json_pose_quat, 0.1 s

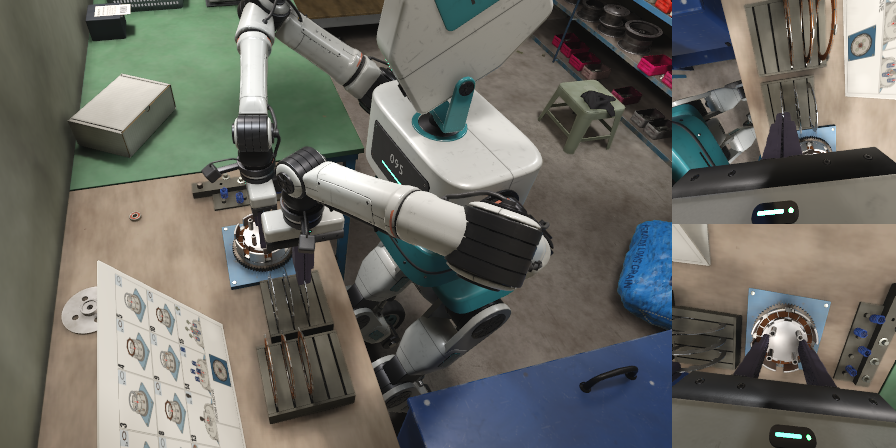R 394 -92 72, 0 0 -100, -15 -99 0, 54. L 370 79 117, 0 0 -100, 99 -16 0, 1. Base. Camera 565 572 855, -31 -59 -74, -91 41 5
{"right": {"position": [0.394, -0.092, 0.072], "rotation": [0.001, 0.997, -0.074, 0.000], "gripper": 0.054}, "left": {"position": [0.370, 0.079, 0.117], "rotation": [0.000, 0.762, 0.648, -0.001], "gripper": 0.001}, "base": [0.000, 0.000, 0.000]}

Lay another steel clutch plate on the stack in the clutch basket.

{"right": {"position": [0.394, -0.091, 0.074]}, "left": {"position": [0.370, 0.079, 0.119], "gripper": 0.000}}
